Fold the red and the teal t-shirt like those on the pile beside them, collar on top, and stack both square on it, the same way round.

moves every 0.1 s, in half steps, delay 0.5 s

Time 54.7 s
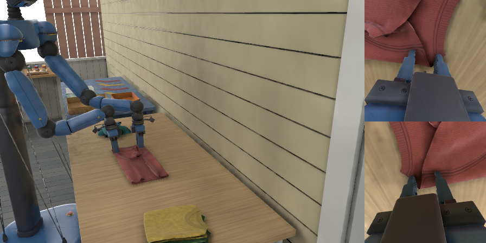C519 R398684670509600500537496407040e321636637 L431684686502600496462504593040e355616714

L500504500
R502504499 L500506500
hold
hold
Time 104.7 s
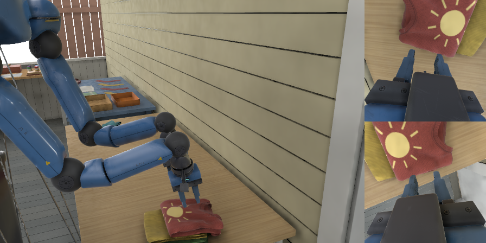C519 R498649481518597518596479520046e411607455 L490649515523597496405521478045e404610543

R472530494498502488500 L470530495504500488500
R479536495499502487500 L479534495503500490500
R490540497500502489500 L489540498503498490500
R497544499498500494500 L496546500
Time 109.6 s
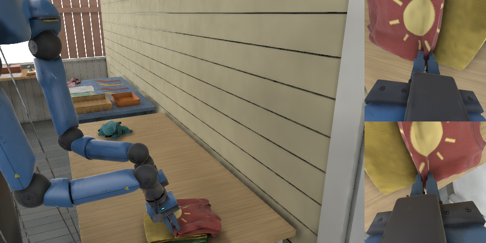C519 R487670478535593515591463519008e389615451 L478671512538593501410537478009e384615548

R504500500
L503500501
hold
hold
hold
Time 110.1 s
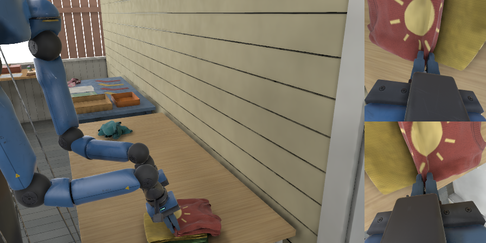C519 R487671478534593515591463519008e389615451 L478671512538593501410537478009e385615548

hold
hold
hold
R498496501501502497500 L498496501501500497500
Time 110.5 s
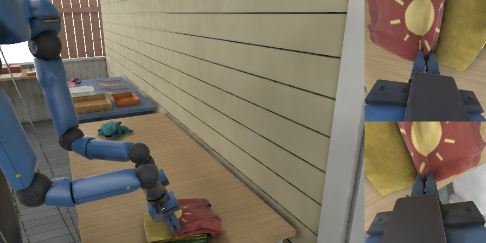C519 R488671478534593515591463519008e390615451 L479671512538593501410537478009e385615548

R495494498502502493500 L496494500502500495500
R488494496502500493500 L488494496502500493500
R481494496502500493500 L481494496503500492500
R481496496502502489500 L481496495503500490500
R479500495504502488500 L481498496502500489500
R479500495503500490500 L481500496502500489500
R481498495501500491500 L481498496503500490500
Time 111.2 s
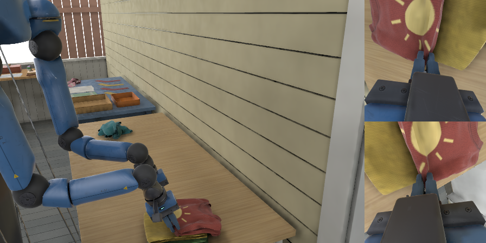C519 R487670478537592515590460519008e388615451 L478670512540592502411540479009e384615548

R481500495501500491500 L481498496502500493500
R479500495503500492500 L481500496502500493500
R480498497502502493500 L481500495502500493500
R479500495502502493500 L479500495502500493500
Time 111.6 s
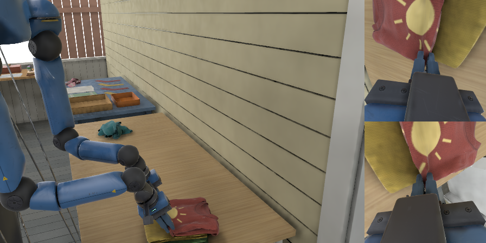C519 R482669477545588517586452517008e378616449 L473669511548588504415548479009e377616551

R479500495502500495500 L481500495502500493500
R479500495502500495500 L481500496
R479500495502500493500 L481500496500500496500
R481500495500500494500 L481500496502498493500
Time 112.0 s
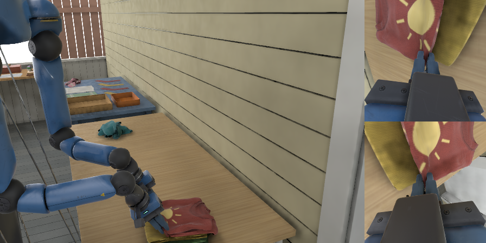C519 R478669476550585518583447516008e370617447 L469669510553585505417553480009e373616554

R483500496500500496500 L484500498
R489498498 L489500498501500497500
hold
R500500500
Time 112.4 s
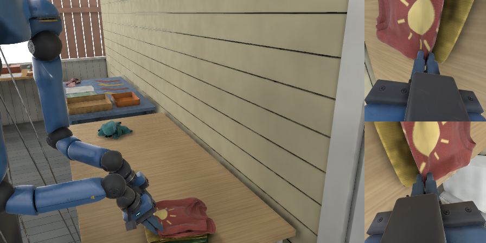C519 R473669475554582519581443515008e363616445 L465669509557582506420557481009e369616556

hold
hold
hold
hold
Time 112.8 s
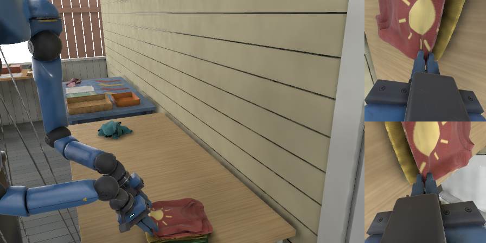C519 R470669474556581519579441515008e360616444 L462669509559581507422559481009e368616558

hold
hold
hold
hold
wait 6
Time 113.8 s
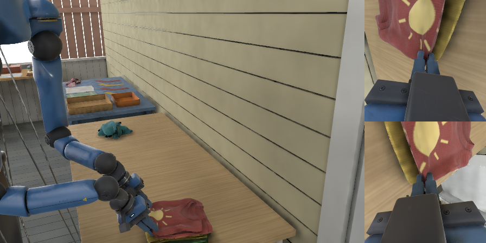C519 R470669474556581519580441515008e360616444 L462669509559581507421559481009e368616558

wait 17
R500498500500500500520 L500498500500500500519
R500496500 L500496500
R500496500 L500496500
R500496500 L498496501
R497492499 L496492500498500501500
R493486498499500503500 L493486498497500503500
R486476497498500505500 L489476498498500505500
R484466498498498507500 L485466495498500507500
R491460499497498514500 L490460497497500514500
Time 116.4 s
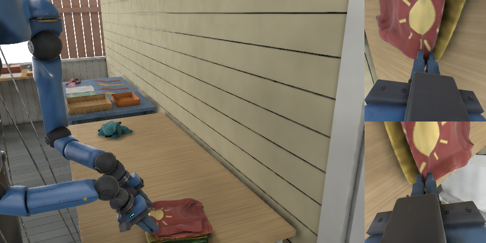C519 R470669474556581519580441515020e360616444 L462669509559581507421559481023e368616558

R500460500495500521500 L500458500495502521500
R507460502496500523500 L507460502496502523500
R510460503495500521500 L509460501495500521500
R511460502495498519500 L511460502496500519500
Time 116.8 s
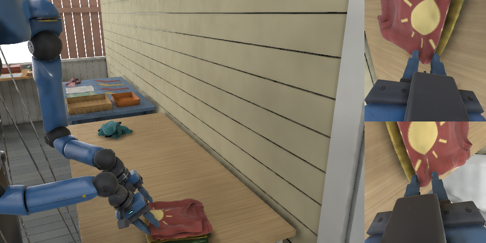C519 R468664474554582519581444516028e359616444 L460664508556582505420556480028e367616558

R514460503496498517500 L514460503498500516500
R519462504497500514500 L517464506497500514500
R525466503498500511500 L524468508496500512500
R529470504498500511500 L529470508498500511500
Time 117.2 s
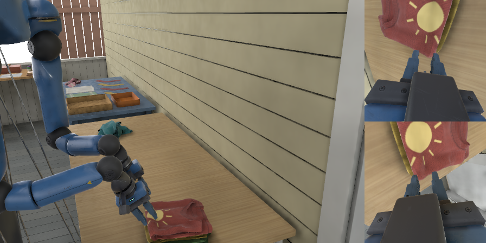C519 R468655474541590516588457518028e369616447 L460655508543590502412543479028e373616554

R529474504498500511500 L531470509500500511500
R532472505497500510500 L531472509499500509500
R532474505497500510500 L530474510497500510500
R525478503498500507500 L524478508498500507500
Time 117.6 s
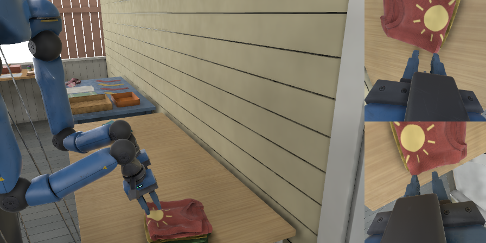C519 R472647474530594514593468519028e382616450 L464647509532595499408531478028e381616549

R516484502500500504500 L517484504500500504500
R507492502 L508492503
hold
hold
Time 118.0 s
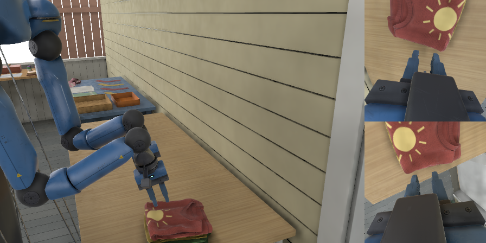C519 R478641475523597512595475520028e392614452 L470641511525597498406524478028e389614546

hold
hold
B500501500
B498506502
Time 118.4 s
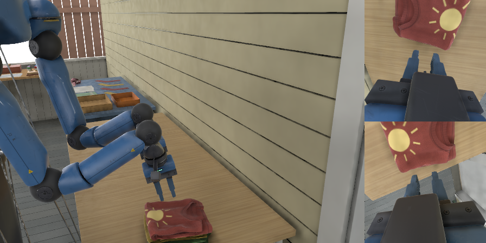C519 R482638476519598512596479520028e399612453 L474638512521598498405520478028e395613544

B496513504
B493520506
B491526508
B489531510
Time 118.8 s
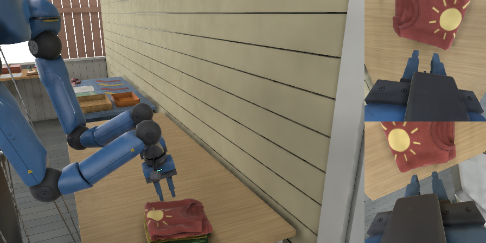C519 R482638476519597512596479520028e399612453 L474638513522598498405521478028e395613544

B488536511
B486540512
B485544513
B484546514
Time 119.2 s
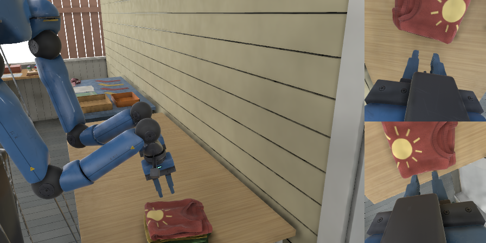C519 R480638486519597512595479522028e397612462 L471638522521598498405520476028e391613553

B483548515
B482550516
B482550516
B483550515
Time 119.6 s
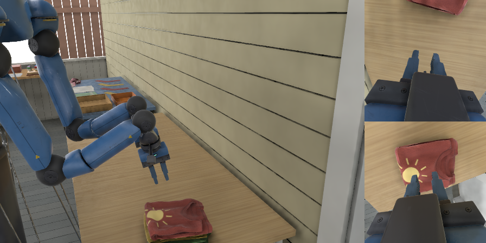C519 R475638505518597513595479525028e394612476 L465638542522598499406520473028e385613567

B484548515
B484546514
B485542513
B487539512
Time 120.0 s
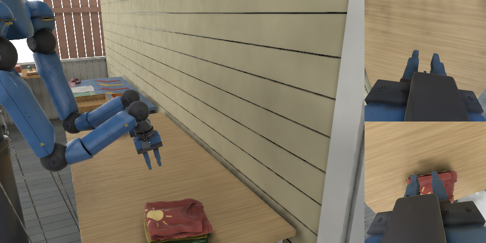C519 R466638533518597514593479529028e387612500 L454638569522598500407521468028e374613590

B488534511
B490529509
B492523507
B494517506
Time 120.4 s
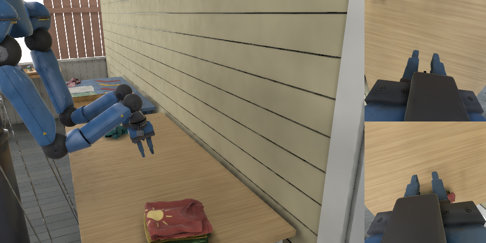C519 R456638563517598514592479534028e377612528 L442638598522598501409520464028e359613617

L502500495 B496511504
B499505501
B500504501
B500509503
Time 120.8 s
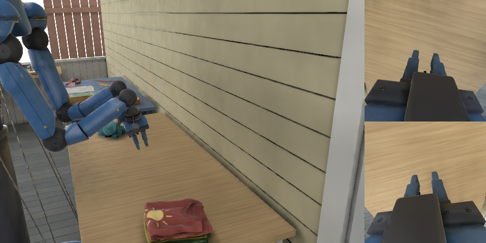C519 R449638579517597515591479537028e371612542 L434638614522598501410521461028e351613631

B499518505
B499526507
B498534510
B497540512
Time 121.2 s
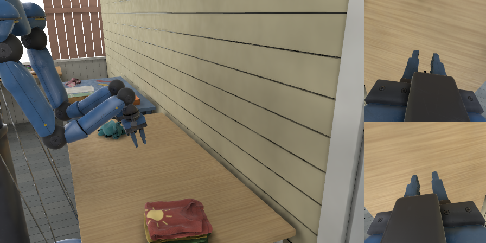C519 R447638583517597515590479537028e370612546 L433638618522598502410521461028e349613634

B497545513
B497548513
B497552514
B497555516
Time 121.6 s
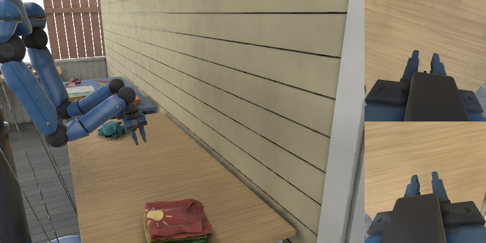C519 R445638596516597516590479539028e368612557 L430638630522598503411521459028e345613645

B497556517
B496557517
B496558517
B497557516
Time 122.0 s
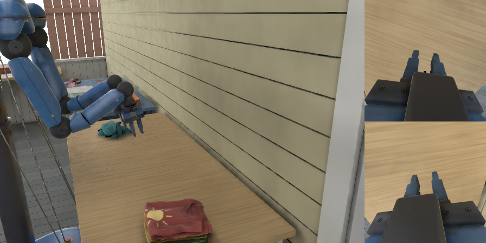C519 R439638623515597516588479543028e364612580 L422638656521598503413521455028e337613668

B497554515
R501500497 B497550515
B497546514
B498541512
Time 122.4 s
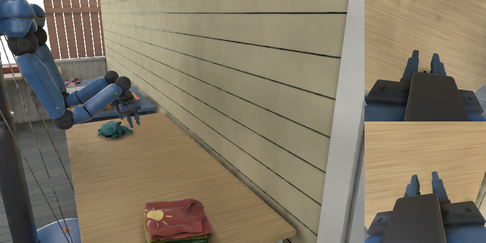C519 R431638651515598517586479547028e359612601 L412638683521598504415520451028e329613687

B498535510
B499528508
B499521506
B499514504
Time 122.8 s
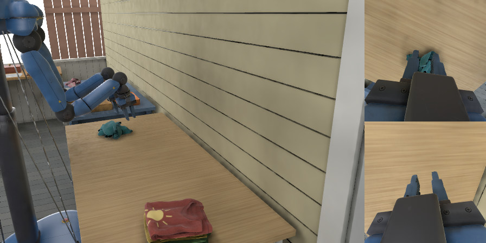C519 R421638679514598517583479551028e352612627 L401638711521598505418520447028e317613711

B499507502
hold
hold
hold
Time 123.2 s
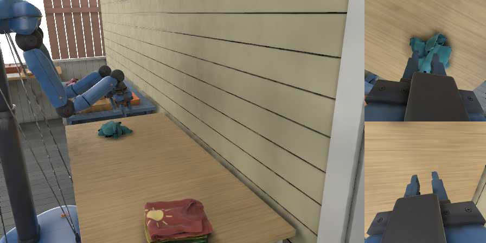C519 R414638698513598518582479554028e346612646 L393638729521598505420520444028e308613729

hold
hold
R486506503503502501540 L495500508498502501540
R471514503506504504540 L490502513497502499540
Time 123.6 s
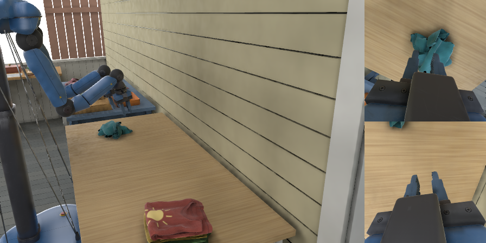C519 R413638699513597518581479554028e345612648 L392638730521598506420521444028e307613731

R457522504508506510540 L485504517497504499540
R447528508511508511540 L481502522496506500538
R444532511513510512540 L478504526496506500500
R443534514513510512532 L479506528496506500500
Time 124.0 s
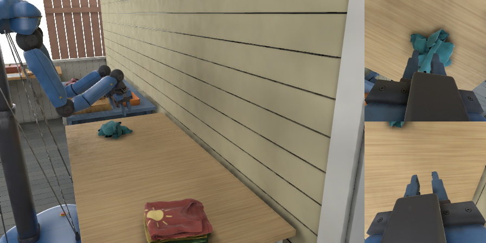C519 R412639700513597519582479553028e344612647 L392638731521598505419520444028e307613731

R446534517513510512500 L477506530496508500500
R447534518514510514500 L476506531496508500500
R449536524517508515500 L476506533494508500500
R453536527516504513500 L474506534494508500500
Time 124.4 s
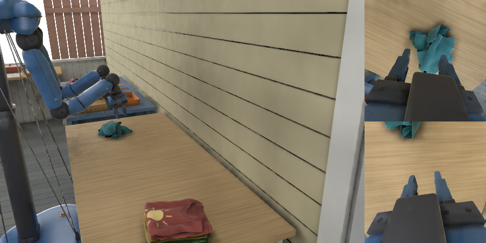C519 R403644701508597524586481548045e338614644 L389639735521598502418519446067e304614732

R456536530515500511500 L473506536494508500500
R457536534515498511500 L473506536496508500500
R458536536517498511500 L471508537496508500500
R463532538517498511500 L473508534494508500500
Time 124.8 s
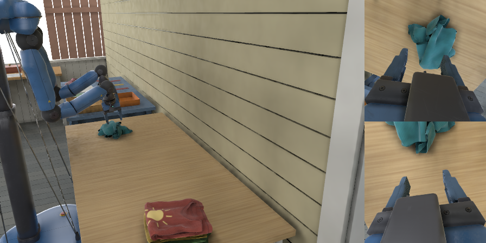C519 R390653706499593536591486538070e328616637 L383640743522598496414517451070e298615734

R472526532513498510500 L477506528494506500500
R482518524509500507500 L485504521496504500500
R492508512 L492502512
R497502503
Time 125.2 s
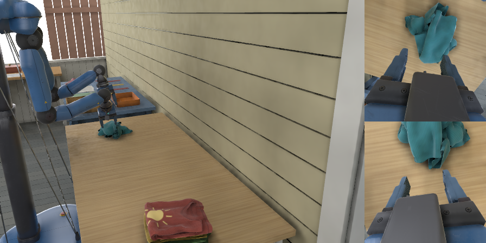C519 R381660712492589545592489537070e325616635 L377642750522597491412515456070e294615735

hold
hold
hold
hold
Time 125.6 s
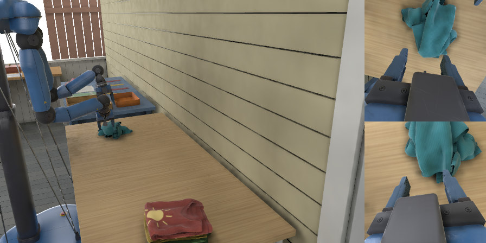C519 R375665719486584553593492537070e324616634 L373643756521597486410514459070e291616736

hold
R501500497
hold
R500498500
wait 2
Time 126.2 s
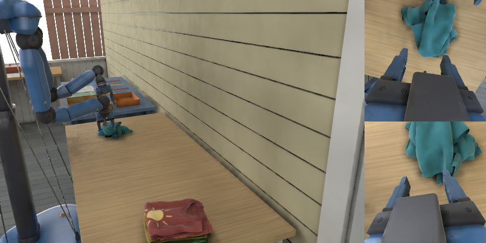C519 R375665719486584553593492537070e324616634 L373643756521597486410514459070e291616736

R498502501493498498497 L495498508
R497506503486498497500 L489496517501502497500
R494508507479500495500 L482494526500502496500
R492510507474500493497 L478492532500500494500
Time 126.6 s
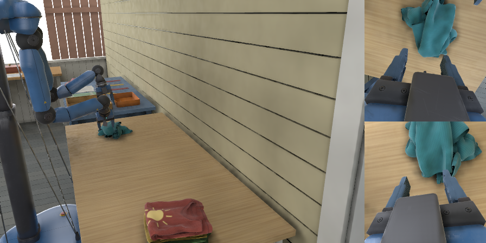C519 R376665719486584553593492537070e324616634 L373643756521597486410514459070e291616736

R492512507471500492500 L476490533502500493500
R494514507471500492497 L477490530502500493500
R494516507472500494500 L477490528499500492500
R493520509474500493497 L475488529499498492500
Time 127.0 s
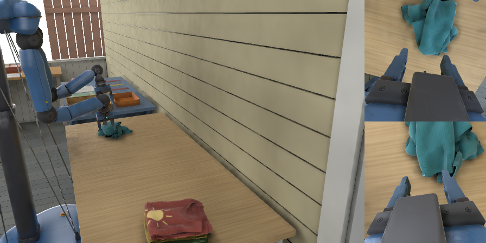C519 R375666719488589544592494538067e326616637 L371642759523596486410516459070e290616736

R493528509474498493500 L474488527500498489500
R494534507474498495497 L476490527500500489500
R495538504478500498500 L482494524501500491500
R499540503485500499497 L488498520502500493500
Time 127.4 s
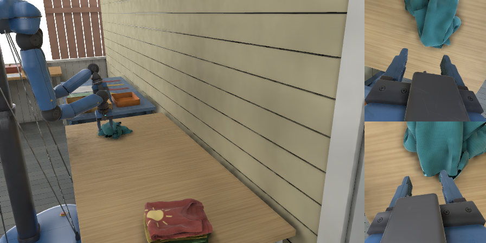C519 R373670721493597524592497540061e330615643 L365640766529595486411521459070e287616736

R501534502489500500500 L495498510502498495500
R499524498494500500497 L500498504
R499512498498500501500
R499504498498500501497
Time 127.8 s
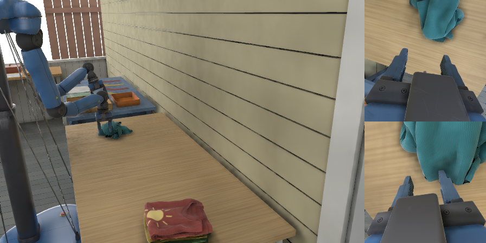C519 R372677723497600504591501540055e333614651 L360638772536592486413528459070e283616734

hold
R498502501500500500497
hold
R499500498500500500497
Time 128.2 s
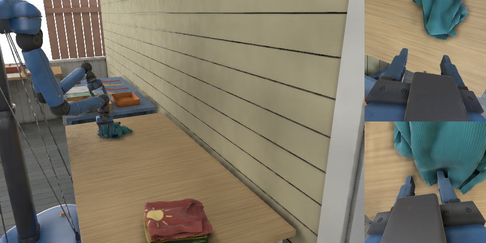C519 R372683723497600499591503540049e335613655 L360638774538592488414530458070e282616733

R499502498
R499504498501500502497
hold
R499502498498500501500 L500500500
